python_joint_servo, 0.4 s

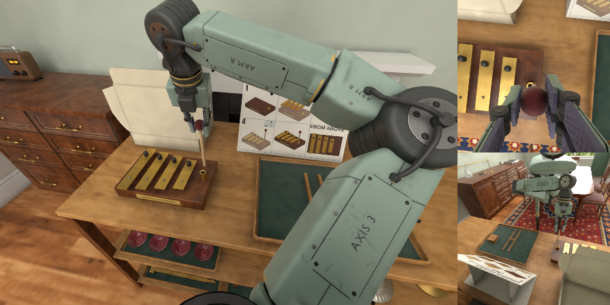R joints 61 117 -64 110 -72 97 69, 682 10 249, 29 -7 -95, -22 -98 1, 25. Torso joints 593. Base. Camera 240 -11 531, 75 -10 -65, -13 -99 0
arm.servo_j([1.056, 2.041, -1.121, 1.914, -1.254, 1.688, 1.205])
arm.gripper.move(0.025)
torso.move(0.593)
base.move(0.000, 0.000, 0.000)

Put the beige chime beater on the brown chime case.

arm.servo_j([1.040, 2.026, -1.145, 1.924, -1.257, 1.670, 1.215])
arm.gripper.move(0.017)
